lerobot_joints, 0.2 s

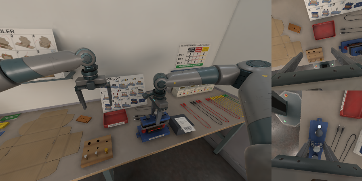R joints 113 48 -111 121 -79 79 -24, 516 -240 929, -1 0 -100, 100 5 -1, 54. L joints 107 26 -88 97 106 -97 73, 588 88 1046, 0 0 -100, 0 -100 0, 128. Torso joints 626. Base. Camera 147 -23 1375, 84 -20 -51, -24 -97 0
{"right_j1.pos": 112.9, "right_j2.pos": 47.9, "right_j3.pos": -111.5, "right_j4.pos": 120.6, "right_j5.pos": -78.7, "right_j6.pos": 78.8, "right_j7.pos": -24.1, "right_grip.pos": 42, "left_j1.pos": 106.9, "left_j2.pos": 26.0, "left_j3.pos": -88.3, "left_j4.pos": 97.5, "left_j5.pos": 106.2, "left_j6.pos": -97.0, "left_j7.pos": 72.8, "left_grip.pos": 100, "t1.pos": 625.8, "forward.pos": 0.0, "left.pos": 0.0, "turn_left.pos": 0.0}

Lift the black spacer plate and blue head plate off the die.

{"right_j1.pos": 117.7, "right_j2.pos": 50.4, "right_j3.pos": -110.9, "right_j4.pos": 117.0, "right_j5.pos": -74.2, "right_j6.pos": 83.0, "right_j7.pos": -23.4, "right_grip.pos": 34, "left_j1.pos": 107.0, "left_j2.pos": 26.0, "left_j3.pos": -88.2, "left_j4.pos": 97.7, "left_j5.pos": 106.3, "left_j6.pos": -97.0, "left_j7.pos": 73.0, "left_grip.pos": 100, "t1.pos": 626.0, "forward.pos": 0.0, "left.pos": 0.1, "turn_left.pos": 0.0}
